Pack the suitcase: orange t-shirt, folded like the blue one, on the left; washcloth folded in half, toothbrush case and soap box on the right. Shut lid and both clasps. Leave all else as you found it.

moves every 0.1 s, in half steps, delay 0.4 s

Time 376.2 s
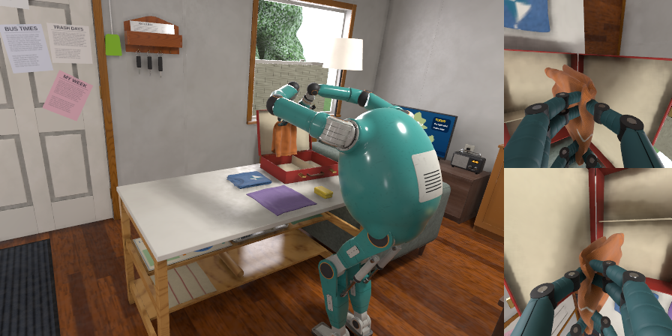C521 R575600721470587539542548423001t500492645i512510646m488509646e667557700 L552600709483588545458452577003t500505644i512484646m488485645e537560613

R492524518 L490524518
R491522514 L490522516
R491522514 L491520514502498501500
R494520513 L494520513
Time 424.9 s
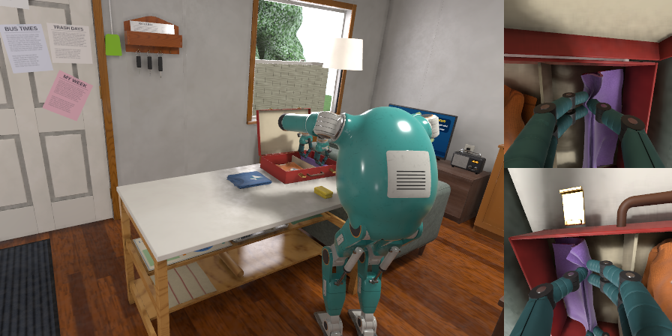C521 R619656704512598518412518457000t500491645i512506646m488506647e685584686 L601657738512598517588482544000t500508645i512492647m488493647e556589664

R489508494498500506500 L491506497498500506500
R493506496499500504500 L492506497498500506500
hold
R499500497
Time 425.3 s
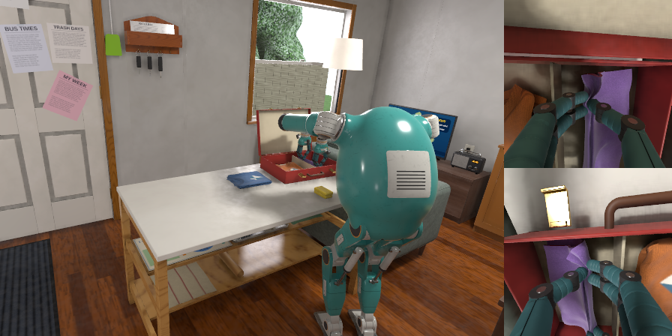C521 R616659702506599515411512456000t500491645i512506646m488507647e685587686 L598659736506599514589488544000t500508645i512492647m488493647e556590664

R499500497499502502500
hold
hold
R501496498497498501500t500522488i500483491e503490503 L501494503499502502500t500477487m500518491
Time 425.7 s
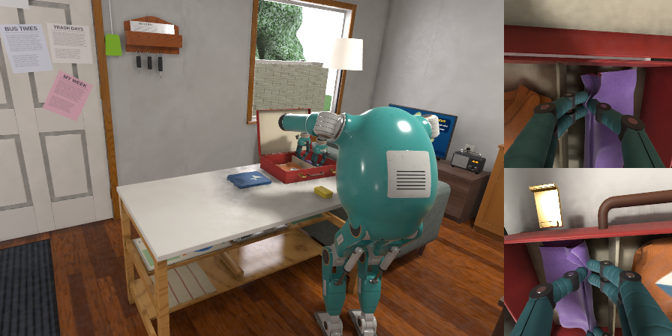C521 R615660701504599514411509456000t500491645i512506646m488507647e685588686 L596660735503599513589491545000t500508645i512492647m488493647e557590664

R501492498497498503500t500514493i500490495m500489494 L501490503499502504500t500486492i500511494m500511494
R503490499497500503500t500499498i500504498m500504498 L501488503499502504500t500502498i500497498m500496498
R503492499497500503500t500487501i500514500m500514500 L501490503499500504500t500514501i500487500m500487500
R503494499499500504500t500485501i500515500m500515500 L502494501499500504500t500516501i500486500m500485500
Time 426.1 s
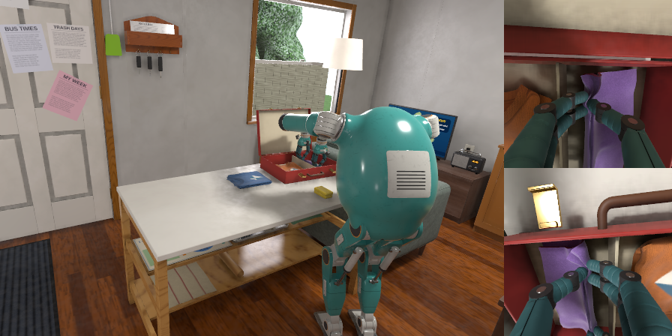C521 R615660701503599513411509456000t500491645i512506646m488507647e685588686 L596660735503599513589491545000t500508645i512492647m488493647e557590664

R500496500t500486502i500514501m500513501 L503496499499500504500t500515501i500487501m500487501
R497498501499500502500t500495500i500510501m500506500 L500496500499500504500t500506500i500494500m500494500
R496498499497500503500t500499500i500509501 Lt500501500i500499500m500499500
R496498499t500501500 L498498499497500501500
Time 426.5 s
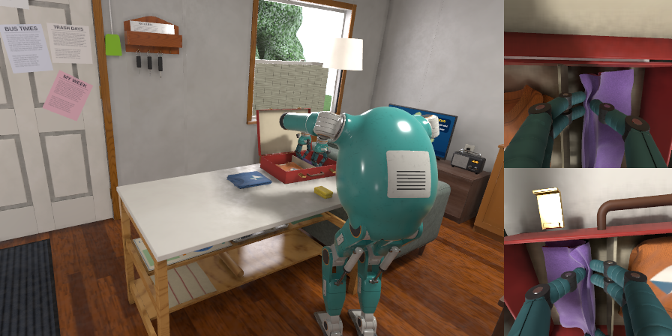C521 R615658701500599511411505455011t500485644i512513645m488514646e687587687 L596658736500599512590494544012t500515645i512486646m488486646e558588665

R494498498499500502500i500508502 L499498497497500503500
R494496498499500504500i500508502m500499500 L499496497
R495494496 L496496499
R493494496i500508502 L494494498499500502500
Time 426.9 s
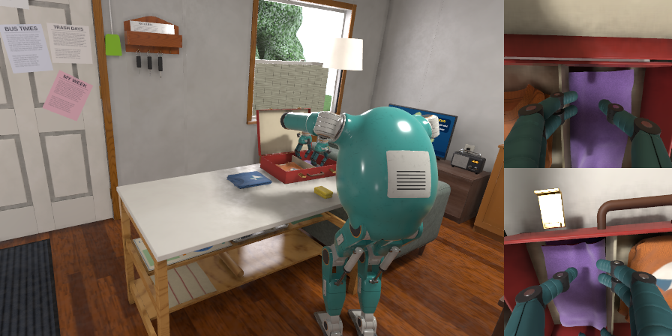C521 R615658701498599510411503455028t500476645i512520645m488522646e689587687 L596658735498599511590497544029t500524645i512477646m488477646e559588665

R491492495499500502500 L495492496
R491492495 L493492496499500502500
R489492494i500507502 L491490497
R487488494 L491490497
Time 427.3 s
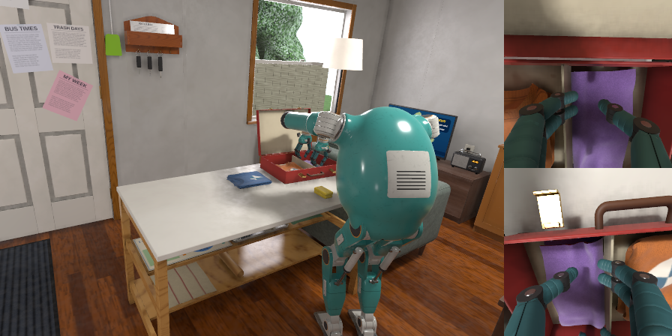C521 R614657701497599509411501455028t500477645i512522646m488522646e689587687 L596657735497599510590499544028t500523645i512478646m488478646e560587666

R486486493 L491488495
R487488494 L489488494
R487486495i500497499 L487486494
R489484496i500494499 L487484494
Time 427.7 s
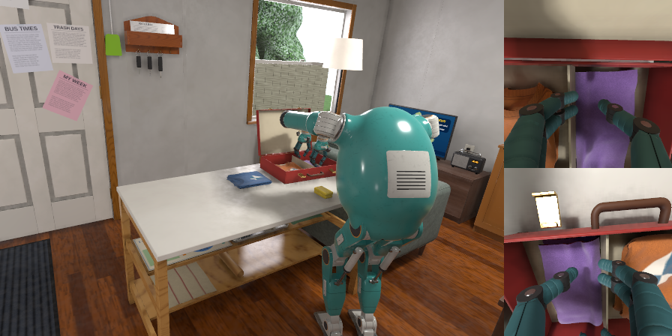C521 R613655700496599509411500455029t500477645i512523647m488522646e688586687 L594655734496599509590500544028t500523645i512478646m488478646e558586665

R489480494 L487480494
R489476494 L489476494
R489472494 L491472495
R491468495 L491468495
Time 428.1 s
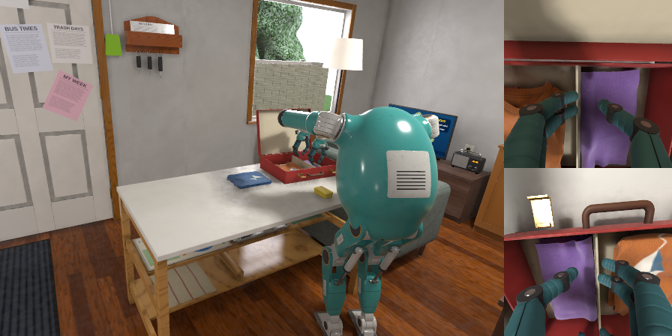C521 R610652698496599509411500455030t500477645i512527647m488522646e686585687 L592652733496599509590500544028t500523645i512478646m488478646e556584664

R491462495 L491464495
R491458495 L491458495
R492454497 L491454495
R492450497 L493452496
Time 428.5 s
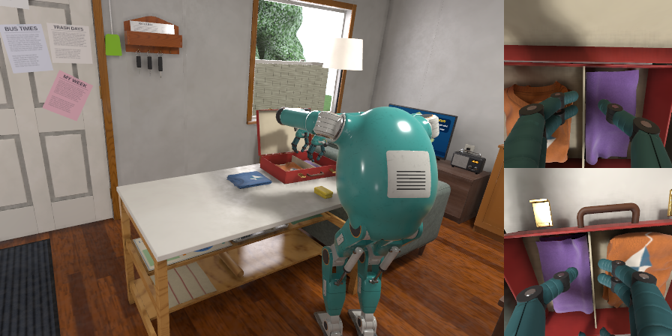C521 R607646697496599509411500455028t500477645i512523647m488522646e684582686 L589646732496599509590500544028t500523645i512478646m488478646e553582663

R494454498e494468498 L494452498
R496470499 L496468499
hold
hold
